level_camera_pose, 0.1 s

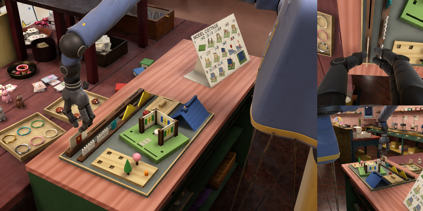R -314 981 1295, 2 100 0, 87 -1 -49, 15, tips 0 -19 177, 15 18 178, -15 18 178. Camera 1107, 0 57 82, 100 0 0
R421745574502600500587499451015t500500500i500500500m500500500

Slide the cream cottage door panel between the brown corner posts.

R419747573500600500586500450014i500499500
